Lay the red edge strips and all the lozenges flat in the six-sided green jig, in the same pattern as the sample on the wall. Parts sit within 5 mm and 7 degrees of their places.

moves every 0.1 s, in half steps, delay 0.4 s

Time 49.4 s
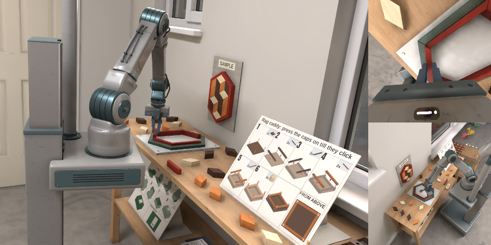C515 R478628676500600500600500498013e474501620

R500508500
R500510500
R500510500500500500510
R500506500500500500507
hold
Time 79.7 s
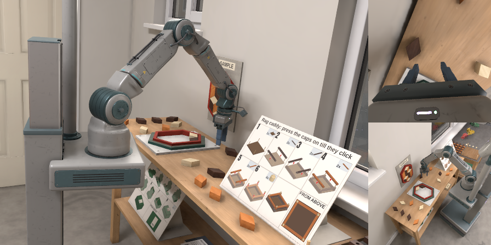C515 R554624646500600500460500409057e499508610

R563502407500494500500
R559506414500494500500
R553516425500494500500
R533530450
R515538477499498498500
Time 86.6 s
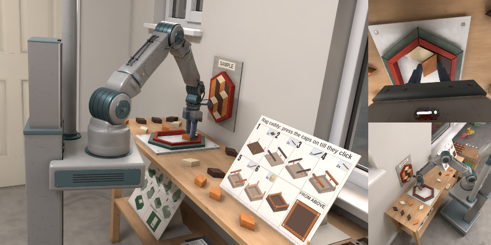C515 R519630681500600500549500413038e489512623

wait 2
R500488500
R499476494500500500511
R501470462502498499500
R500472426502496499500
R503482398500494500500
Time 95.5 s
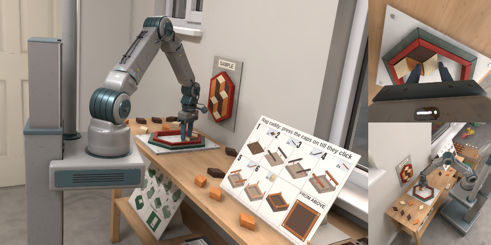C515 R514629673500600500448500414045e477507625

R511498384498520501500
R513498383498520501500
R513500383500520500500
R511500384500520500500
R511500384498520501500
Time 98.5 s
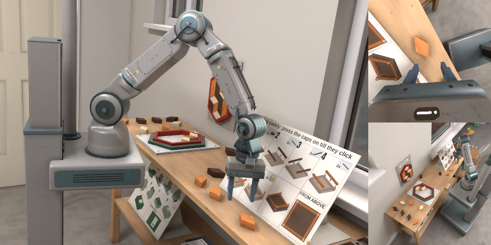C515 R558625512499600500400499499057e512503550

R498500501499500498500
hold
hold
hold
R502504499
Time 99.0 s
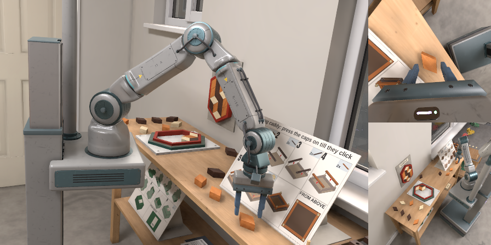C515 R562631504499600500400499505057e517510545

R503508501500498500500
R501512502
R500510500
R499510498
R500508500
R500506500
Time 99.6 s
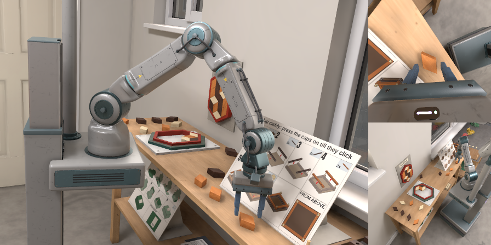C515 R562632504500600500400500505057e517510545

hold
hold
R500500500500500500472
hold
hold
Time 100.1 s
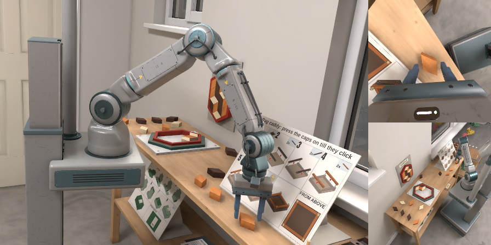C515 R562634504500600500400500505057e518511545

hold
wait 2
R498466501500498500500
R497434506500496500500
R488424535500490500500
R476442570500484500500
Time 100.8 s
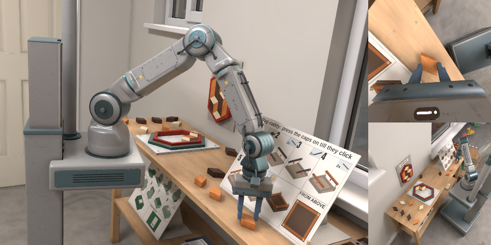C515 R562634504500600500400500505038e518511544

R468468595500480500500
R463488607500478500500
R464500612501478502500
R464500612501480502500
R462500613501480502500
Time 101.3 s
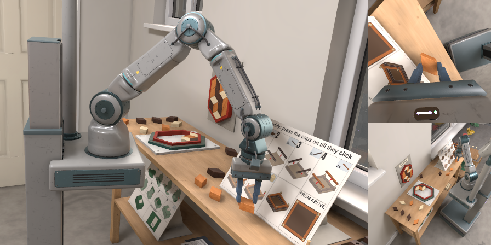C515 R560621511500600500400500498038e511502551

R461500611500480500500
R463500610500478500500
R463498610500480500500
R462500613501480502500
R462500613501480502500
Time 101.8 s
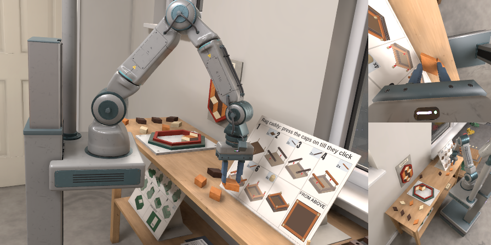C515 R550620539500600500402500479038e501493563

R463500610500478500500
R463500610500478500500
R461500611500478500500
R462500613501480502500
R461498611501480502500
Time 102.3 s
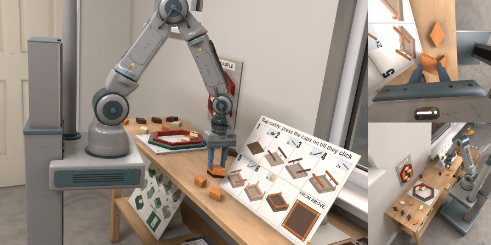C515 R541620568500600500408500462038e492489575

R463500610500480500500
R463500610500480500500
R462500613502480499500
R462498613503478501500
R461500611501478502500
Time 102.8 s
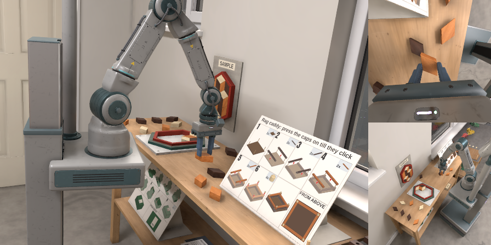C515 R532620593500600500415500447038e484487587

R463500610500480500500
R464500612500480500500
R463500610500480500500
R463500610503480501500
R462502606503480501500
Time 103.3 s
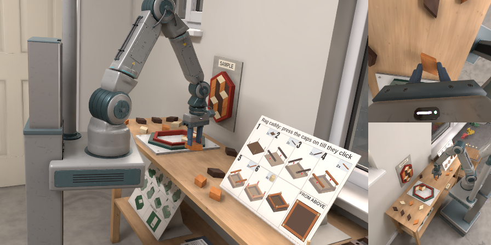C515 R521620625500600500428500430038e478489598

R467504598500480500500
R475516573500486500500
R484526544500492500500
R494520517
R499508505502498499500
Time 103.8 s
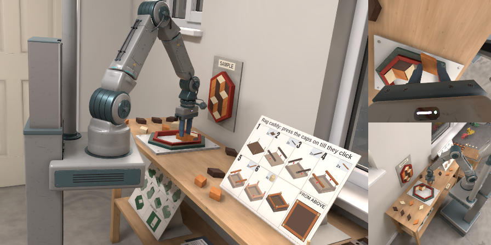C515 R512620651500600500441500420038e474494611

hold
hold
R502498499
hold
R502498499
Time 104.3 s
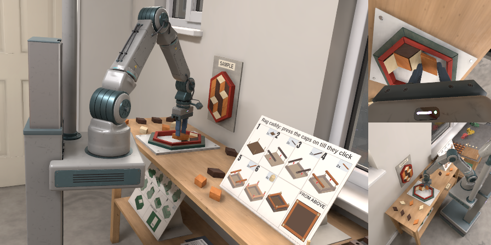C515 R508624664500600499448500415038e473499618

R502498499
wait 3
R500502500
R500506500
R500510500
R500512500
R500512500
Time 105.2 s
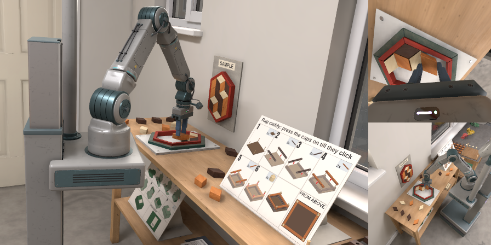C515 R508624664500600500448500414038e473499618

R502512499
R503512501
R505510501
R505510501
R504510500
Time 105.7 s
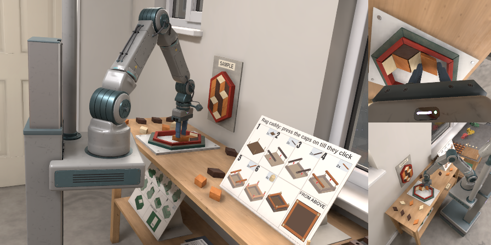C515 R508626664500600500448500414038e474500619

R503510501500500500508
R503508501
R500504500500500500510
R500502500500500500507
hold
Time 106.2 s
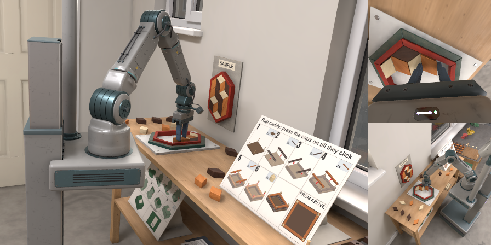C515 R509629664500600500448500414038e475502621

hold
hold
hold
hold
hold
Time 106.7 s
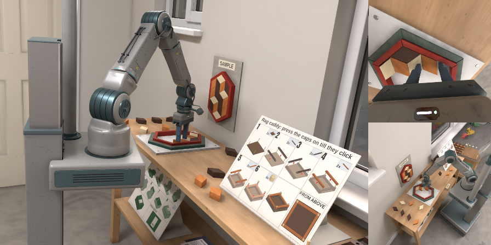C515 R509630664500600500448500414045e476503621

R499502498
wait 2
R499490498
R500478493501502502512
R510470466500508500500
R519472433500516500500
R525482409500524500500
R529492395500530500500
R529498392500532500500
R529500392500532500500
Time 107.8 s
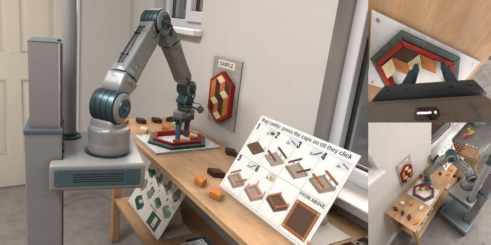C515 R510627662500600500446500416057e475500618

R529500392500532500500
R529500392498532501500
R529498392498532501500
R529500392500532500500
R531500391499532498500
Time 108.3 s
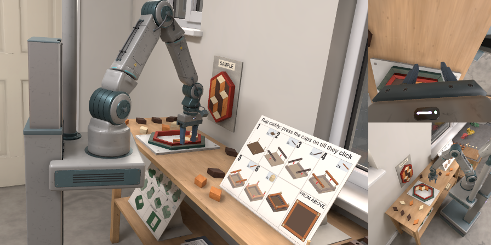C515 R517624636500600500427500432057e478493606

R530500389499532498500
R529500392500532500500
R529500392498532501500
R529500392498532501500
R529500392500532500500
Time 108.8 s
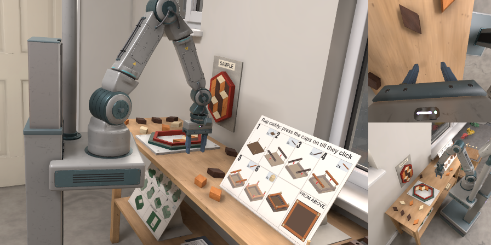C515 R524624608500600500411500455057e483489594

R529500392500532500500
R529500392500532500500
R529500392499532498500
R528502393499530498500
R526508399498530501500
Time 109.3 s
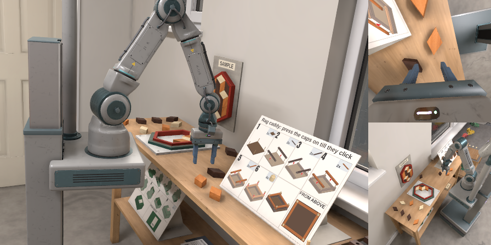C515 R532624581500600500402500483057e490489582

R524516411498528501500
R517528441500520500500
R507536473500512500500
R500528493
hold
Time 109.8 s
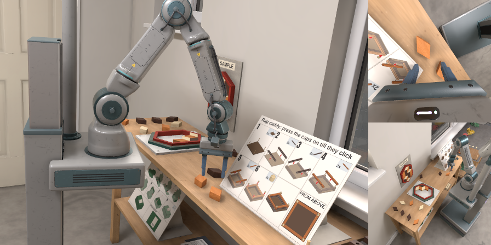C515 R539625553500600500401500511057e497491571

hold
hold
R501500502
R501504502
R501508502500498500500
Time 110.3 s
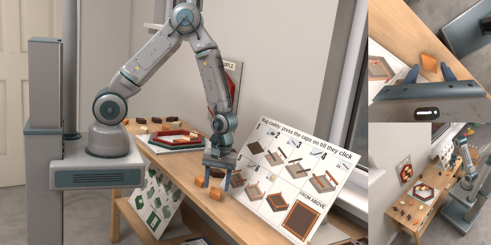C515 R541631545500600500402500521057e505496567

R500510500
R500508500
R498508501
R500510500
hold
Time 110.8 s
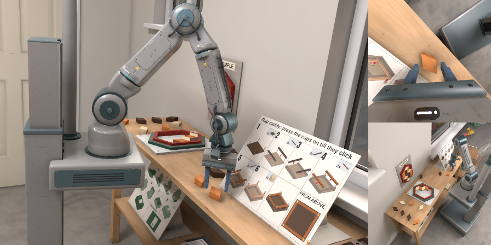C515 R541632546500600500402500520057e505496567

R500502500
hold
R500500500499500498472
hold
hold
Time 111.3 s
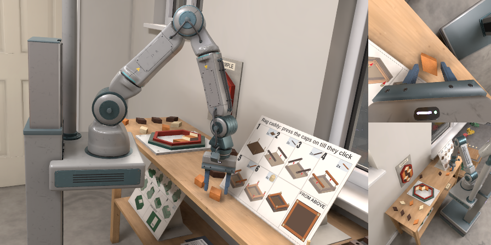C515 R541634545500600500402500520057e507498566

hold
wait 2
R500468500
R499438505500496500500
R488426530500486500500
R478440557501476502500
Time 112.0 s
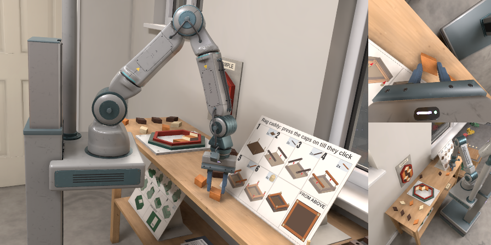C515 R541634546500600500402500520038e507498566

R470464583501470502500
R464486596500468500500
R463498603500468500500
R463500603500470500500
R461500604499470503500
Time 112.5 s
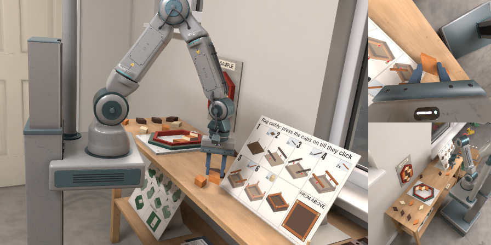C515 R539621551500600500401501511038e495490571

R460500605499470505500
R461500604500470507500
R460500602500470504500
R460500602500470504500
R460500602499468505500
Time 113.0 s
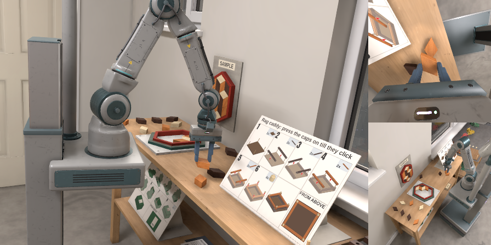C515 R529620580500600499402499481038e484486580

R462500601499468505500
R460500602499470505500
R459500601499470505500e487512538
R460500602496470505500e490514538
R462500601498470504500e489516541
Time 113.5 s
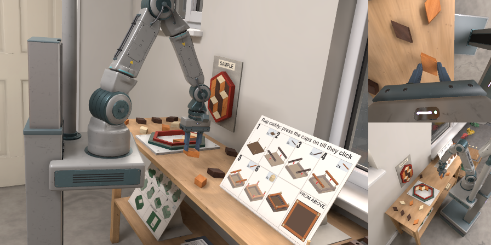C515 R518620606495600497411494454038e478486591

R462500601498470504500
R462500601499468503500
R462500601501470502500
R464502596501472502500
R467506587500474500500
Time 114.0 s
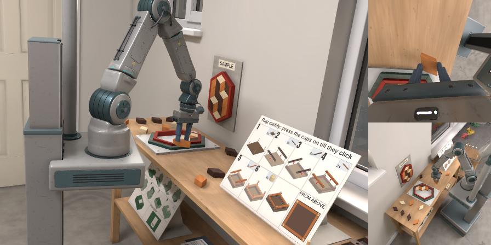C515 R508620632493599492427490433038e475489602

R477516563500480500500
R487524538502488499500
R496520516
hold
hold
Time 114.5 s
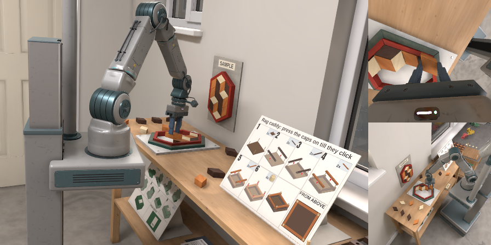C515 R499621656494599490446488416038e471495614

hold
hold
hold
hold
R502502499
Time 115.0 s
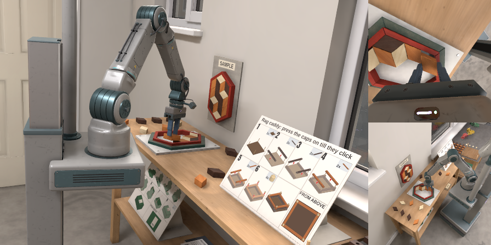C515 R498624660495599490449489415038e471498618

R502506499
R500510500
R500508500
R503504501
R504502500502500499500
R502506499505500497500
R499508498509500495500
R499506498509500495500
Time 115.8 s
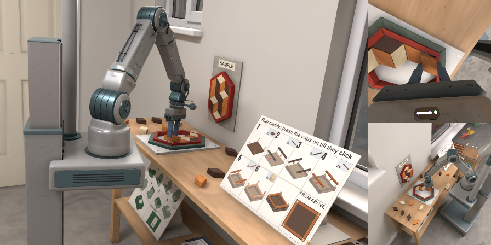C515 R498625660495599490449489415038e472499618

R501506497507500496500
R502506499507500496500
R502506499505500497500
R502506499503500498500
R503506498
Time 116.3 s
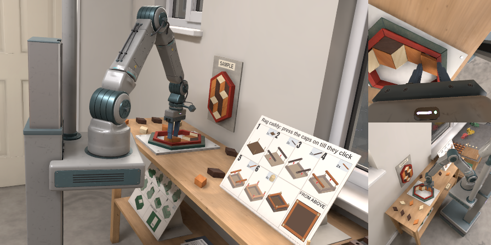C515 R499627659497600494449494414038e472498618

R502508496502500499500
R501506497502500499508
R501506497502500499500
R500504500500500500510
R500502500500500500507
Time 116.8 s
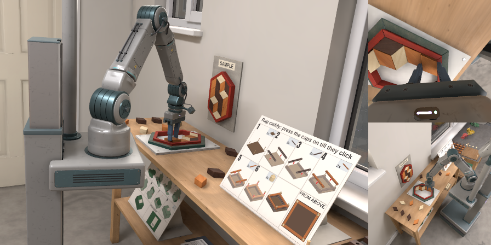C515 R499629659500600499449499414038e472498617

hold
hold
hold
hold
hold
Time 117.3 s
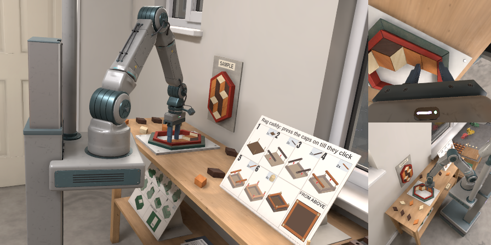C515 R499630659500600500449500414048e473499618

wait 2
R500488500
R503478494500500500512
R522472466500506500500
R543474435500512500500
R559484414500516500500
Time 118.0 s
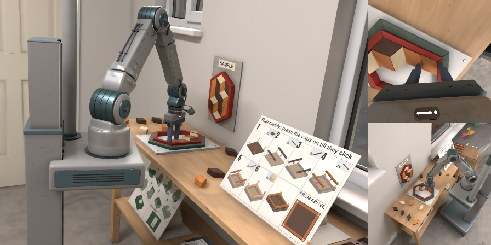C515 R499630659500600500449500414045e473499618

R562494405500520500500
R566500403500522500500
R565500401500522500500
R565500401500520500500
R565500401500520500500
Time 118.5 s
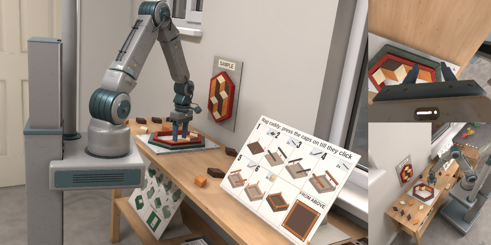C515 R507624648500600500443500418057e474494609

R565500401500522500500
R565498401500522500500
R566498403499520498500
R564500404499520498500
R562508408498520501500
